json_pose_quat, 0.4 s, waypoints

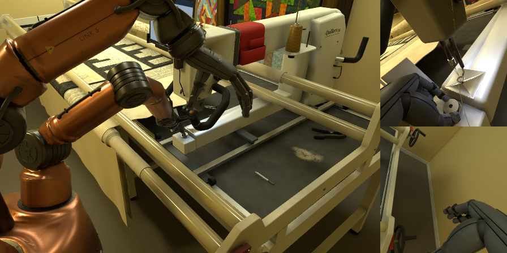R 524 34 557, 0 0 -100, 100 0 0, 81, tips 13 -10 103, 18 89 104, 3 90 105, -11 90 102. L 372 569 144, 35 16 -92, 29 -96 -6, 11, tips 13 -22 104, 13 -54 105, 6 -37 55, -8 -35 49. Camera 539 -437 800, -12 84 -52, 99 13 -1
{"right": {"position": [0.524, 0.034, 0.557], "rotation": [0.000, -0.707, -0.707, 0.000], "gripper": 0.081, "thumb": [0.013, -0.010, 0.103], "index": [0.018, 0.089, 0.104], "middle": [0.003, 0.090, 0.105], "ring": [-0.011, 0.090, 0.102]}, "left": {"position": [0.372, 0.569, 0.144], "rotation": [0.056, -0.971, -0.138, -0.187], "gripper": 0.011, "thumb": [0.013, -0.022, 0.104], "index": [0.013, -0.054, 0.105], "middle": [0.006, -0.037, 0.055], "ring": [-0.008, -0.035, 0.049]}}

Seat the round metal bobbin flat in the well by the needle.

{"right": {"position": [0.524, 0.035, 0.557]}, "left": {"position": [0.373, 0.569, 0.142], "gripper": 0.018, "thumb": [0.013, -0.017, 0.104], "index": [0.013, -0.058, 0.106], "middle": [0.006, -0.036, 0.056], "ring": [-0.008, -0.035, 0.050]}}
